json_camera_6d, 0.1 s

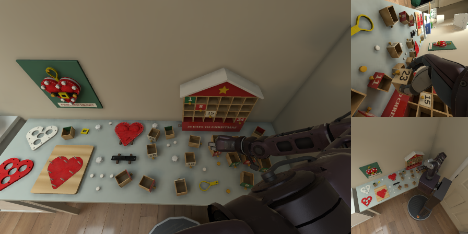R 190 123 690, -1 5 100, -100 1 -1, 41, tips 13 13 105, 20 66 105, 5 66 105, -9 36 47, -18 35 43. Base. Head -26 52. Camera 1522, 0 -62 -78
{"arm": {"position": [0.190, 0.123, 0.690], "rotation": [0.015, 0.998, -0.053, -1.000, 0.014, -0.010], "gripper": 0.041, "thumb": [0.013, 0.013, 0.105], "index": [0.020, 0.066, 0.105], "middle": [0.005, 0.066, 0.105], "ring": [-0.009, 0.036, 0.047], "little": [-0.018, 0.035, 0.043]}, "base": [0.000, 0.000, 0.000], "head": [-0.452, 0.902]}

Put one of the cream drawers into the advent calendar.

{"arm": {"position": [0.190, 0.122, 0.690], "rotation": [0.015, 0.998, -0.055, -1.000, 0.015, -0.009], "gripper": 0.026, "thumb": [0.014, 0.032, 0.101], "index": [0.019, 0.057, 0.104], "middle": [0.005, 0.057, 0.103], "ring": [-0.009, 0.036, 0.047], "little": [-0.018, 0.035, 0.043]}, "base": [-0.007, -0.006, -0.010], "head": [-0.449, 0.901]}
